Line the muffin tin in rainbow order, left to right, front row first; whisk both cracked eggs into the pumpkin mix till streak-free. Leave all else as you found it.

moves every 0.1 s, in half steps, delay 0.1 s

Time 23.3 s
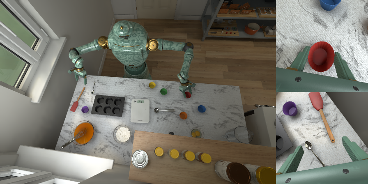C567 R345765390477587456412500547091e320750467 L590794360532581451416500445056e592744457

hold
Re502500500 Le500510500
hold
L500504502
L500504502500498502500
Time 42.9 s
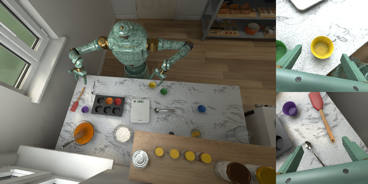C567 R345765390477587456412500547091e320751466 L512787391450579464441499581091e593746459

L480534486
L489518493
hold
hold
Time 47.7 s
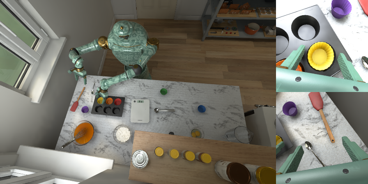C567 R345765390477587456412500547091e320751467 L384790354455579459433500574077e476743405

L519474506500498500500
L539452507500494500500
L564436510500490500500
L585434515502486500503
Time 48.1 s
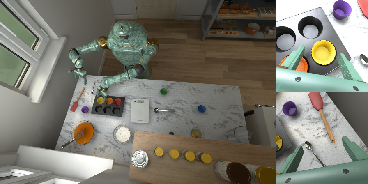C567 R345765390477587456411500547091e320751467 L391782355456579457430500572077e485737401

L601448517502482500500
L611466518504478499500
L615484519504476499500
L617494519504474497500
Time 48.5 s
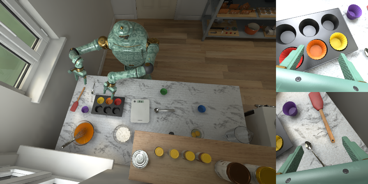C567 R345765390477587456411500547091e320751467 L413774359462580453421499561080e506728397

L617498519504474497500
L617500519504472497504
L618500521504472497500
L618502521504472497500
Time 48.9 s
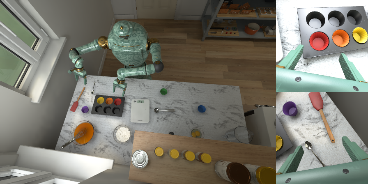C567 R345765390477587456411500547091e320751467 L437774362473581448410498544084e525724398

L620500520504472497500
L620500520504472497500
L620500520504472497500
L620502520504472497504e586490537
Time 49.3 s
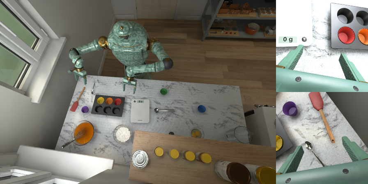C567 R345765390477587456411500547091e320751467 L461774366484582445404498526084e543722403

L620502520504474497500e585492545
L620502520504474497500
L620500520504472499500
L620500520504472499500
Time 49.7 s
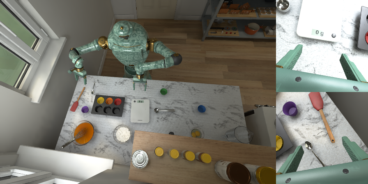C567 R345765390477587456411500547091e320751466 L486775370494583445400498508088e561722413

L619502519504474497500
L617504517504476497503
L619508513504476497500
L618510511504478497500
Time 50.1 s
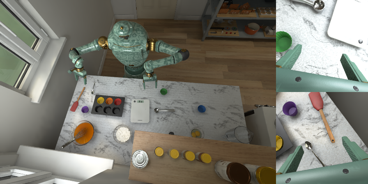C567 R345765390477587456411500547091e320751466 L510775374504584447400499491091e577727427

L617512515502482498500
L610512524502486498500
L590512526502488500500
L566510524502492500500
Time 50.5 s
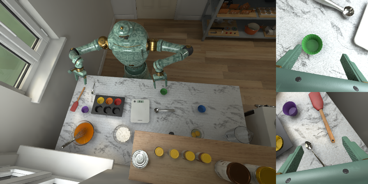C567 R345765391477587456411500547091e320751466 L532778378510585448402499480091e588737444

L534506516
L513502506500498498500
hold
hold
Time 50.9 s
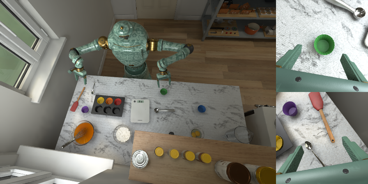C567 R345765390477587456412500547091e320751466 L536779379511585449402500478091e590740449

L498516488
L499536474
L499552464e493494475
L499556462
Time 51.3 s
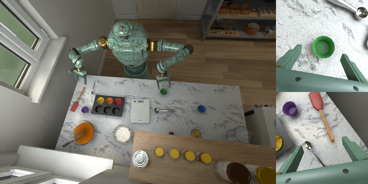C567 R345765390477587456412500547091e320751466 L536785375511585449402500478091e589739446

L500548470
L502538482
L503520492
L502506498
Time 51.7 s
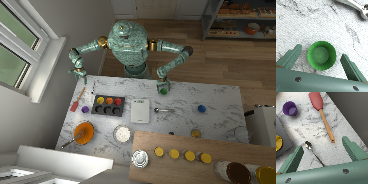C567 R345765390477587456412500547091e320751467 L536793370511585449402500478091e588740442

hold
L500498500500500500463
hold
hold
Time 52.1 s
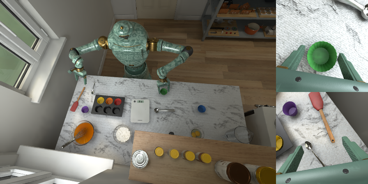C567 R345765390477587456412500547091e320751467 L536793370511585449402500478064e588739442

hold
L498496500
L488476498
L473452492500504500500
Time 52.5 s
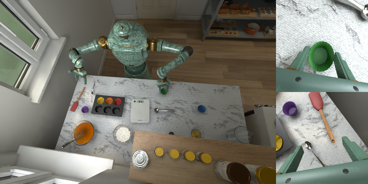C567 R345765390477587456412500547091e320751467 L535792370511585449402500478056e587739442

L451436482500508500500
L432434475500512500500
L415446469500516500500e451450436
L405464466500520500500e445452433
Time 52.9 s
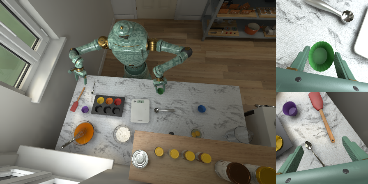C567 R345765390477586456412500547091e320751466 L522779365507585448401500486056e580731431

L400480463498522500500
L398492463498524500500
L396498463500526500500
L394500462500526502500
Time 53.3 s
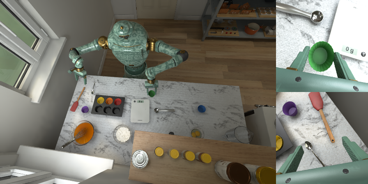C567 R345765390477587456412500547091e320751467 L501777357499585448400501503056e567725417

L394498462498526502500
L396498463498526502500
L398500463498526500500e426496455
L396500461500526500500
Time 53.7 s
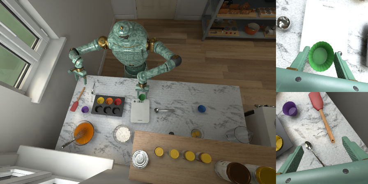C567 R345765390477587456412500547091e320751467 L479777349489585449402500521056e552724406

L398498463500524500500
L398500463498524502500
L398500463498524502500
L398502463498524500500
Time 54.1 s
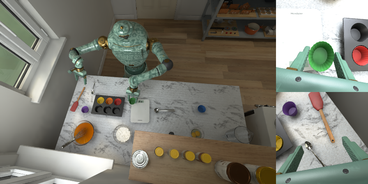C567 R345765390477587456412500547091e320751467 L458777341481586452407500537056e534725399

L398504461498520500500
L400508461498518502500
L400512463498516502500
L404512464498514500500
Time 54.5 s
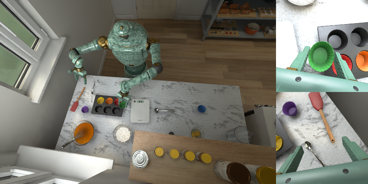C567 R345765390477587456412500547091e320750467 L436779333474585455413500550056e513730396

L424512472498510500500
L447510479
L474504487
hold
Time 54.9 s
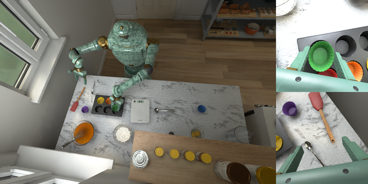C567 R345765390477587456412500547091e320751467 L424781329472585456415500553056e498734397

hold
hold
L499516496
L497530492
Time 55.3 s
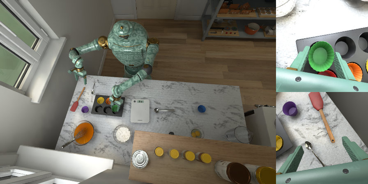C567 R345765390477587456412500547091e320750467 L424782329472585456415500553056e498734397

L497538494
L500534498
L500530500
L500524500500502500522
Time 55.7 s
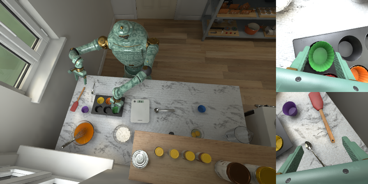C567 R345765390477587456412500547091e320751467 L423789328472585456415500553056e496739397

hold
L500502502500500500500
hold
L502496502
L518476502500498500500
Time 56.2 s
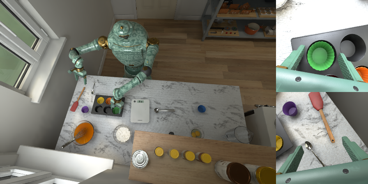C567 R345765390477587456412500547091e320751467 L423791328472585456416500554078e496740397

L539454503500496500500
L565438504498492500500
L583440505498488500500
L599456503498484500500
